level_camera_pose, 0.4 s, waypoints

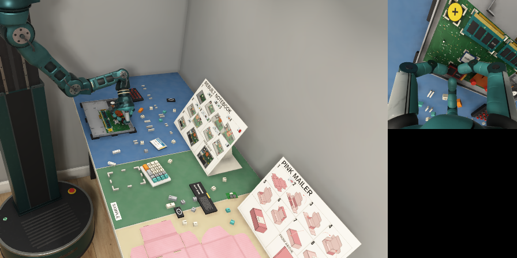R -213 1116 1451, 0 100 0, -43 0 90, 24, tips 0 -19 135, 18 10 136, -18 11 136. Base. Camera 1139, 8 61 79, 99 -14 0
R447779613500600500457500590024t500500500i500500500m500500500 B500500500

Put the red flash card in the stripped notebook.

R447780613500600500457500591009i496498498m504498498
